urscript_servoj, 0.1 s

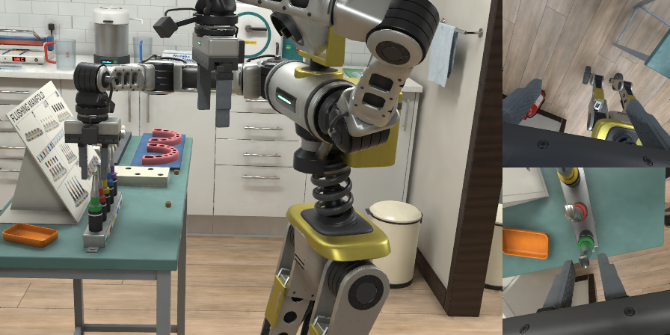R joints 87 28 -80 84 -94 98 160, 498 -115 164, 0 0 -100, -97 24 0, 30. L joints -13 130 43 106 135 -99 40, 338 272 389, 0 0 -100, 0 -100 0, 110. Torso joints 472. Base. Camera 595 1270 626, -30 -91 -30, -95 30 5
servoj([1.5103, 0.4802, -1.3918, 1.4713, -1.6384, 1.7110, 2.7988]) # right
rq_move(185) # right
servoj([-0.2343, 2.2716, 0.7514, 1.8415, 2.3510, -1.7289, 0.6912]) # left
rq_move(0) # left
set_torso([0.472])
set_base([0.000, 0.000, 0.0000])

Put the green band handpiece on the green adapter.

servoj([1.5654, 0.4867, -1.3607, 1.4869, -1.5914, 1.7725, 2.7190]) # right
set_base([0.000, 0.000, -0.0002])
